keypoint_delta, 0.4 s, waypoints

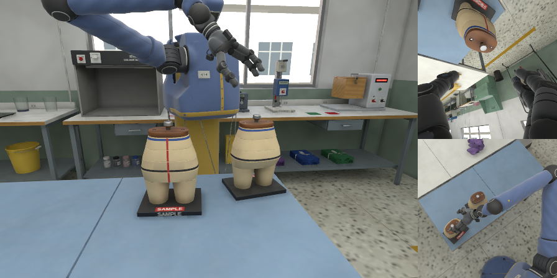R 126 24 841, 61 75 -28, 65 -26 72, 120, tips 0 -72 176, 15 70 178, -15 70 179. Base. Camera 445, 0 29 96, 100 0 0

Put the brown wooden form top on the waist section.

done
